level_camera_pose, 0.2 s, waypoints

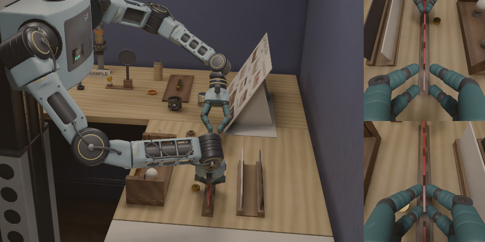R 97 839 1343, 7 76 64, 99 0 -11, 1, tips 19 -9 132, 19 9 132, -19 9 132, -19 -8 132. L 120 791 1562, -7 77 -64, -99 0 11, 14, tips 18 15 131, 19 -15 131, -19 -15 131, -19 15 131. Base. Camera 895, 1 44 90, 100 -1 0
R524710586507576564599500489001t500500500i500500500m500500500r500500500 L530698640493577436401500511014t500500500i500500500m500500500r500500500 B500500500

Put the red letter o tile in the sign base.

R524710586507576564599500489000t500507496i500487493m500487493r500513493 L530698640493577436401499511014t500501500i500500499m500499500
